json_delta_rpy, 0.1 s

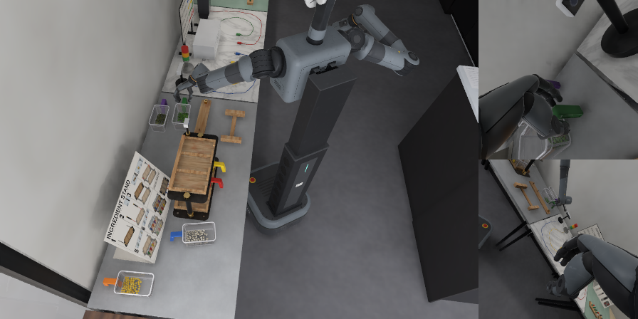R 330 -398 380, 29 -11 -95, 33 94 0, 44, tips 16 16 124, 26 77 125, 6 77 124, -13 41 66. L 530 442 62, -30 17 -94, -48 -88 -1, 43, tips 17 -17 123, 26 -76 124, 6 -76 125, -15 -77 121. Base. Camera -784 790 1462, 47 -28 -84, -44 -90 5

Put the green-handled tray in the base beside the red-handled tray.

{"left": {"grip": 0.35}}
